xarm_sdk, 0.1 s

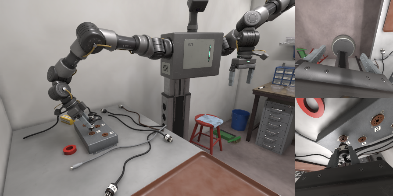R 183 -673 909, 5 49 -87, -100 9 -1, 30. L 379 77 1090, 0 0 -100, 0 -100 0, 110. Base. Camera 955 -633 1283, -89 32 -32, 34 94 -2
right.set_servo_cartesian([183.1, -672.8, 908.7, -179.6, 29.8, -95.2])
right.set_gripper_position(235)
left.set_servo_cartesian([379.3, 76.8, 1089.5, -180.0, 0.0, 0.0])
left.set_gripper_position(850)
base.move(0.0, 0.0, 0.0)

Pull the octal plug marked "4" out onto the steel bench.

right.set_servo_cartesian([193.1, -667.0, 930.7, -183.7, 23.7, -99.2])
right.set_gripper_position(2)
left.set_servo_cartesian([379.2, 77.6, 1089.5, -180.0, 0.0, 0.0])
